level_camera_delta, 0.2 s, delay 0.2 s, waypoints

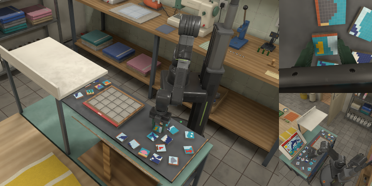R 170 1050 987, 0 100 0, 90 0 -44, 47. Base. Camera 1081, 4 63 77, 100 -6 0

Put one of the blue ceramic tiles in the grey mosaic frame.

R494466505500500500490 B499500500
